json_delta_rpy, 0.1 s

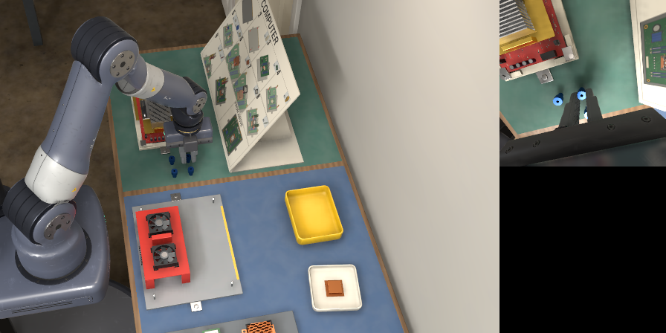R 395 226 845, 0 0 -100, 100 1 0, 14. Base. Camera 236 -845 2269, 17 57 -80, 98 -21 6

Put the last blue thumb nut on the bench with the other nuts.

{"arm": {"position": {"x": 0.1, "y": 0.1, "z": 0.9}, "grip": 0.26}}
